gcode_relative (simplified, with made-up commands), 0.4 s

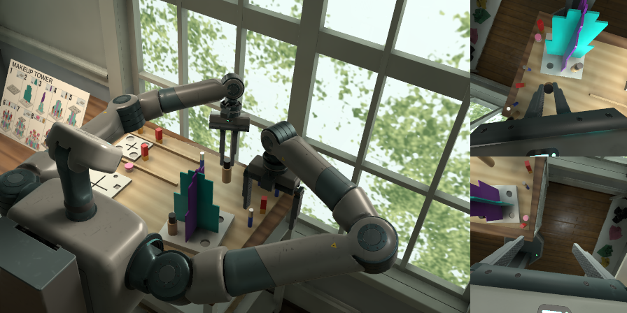R 432 -296 325, 0 0 -100, 0 -100 0, 128. L 670 -25 213, -26 -13 -96, -43 90 0, 23. Base. Camera -521 -687 1372, 68 36 -64, 50 -86 5

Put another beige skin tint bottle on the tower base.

T2 G91 G1 X-46.0 Y-25.1 Z-1.1 A0.2 B0.1 C-16.5 S14.9
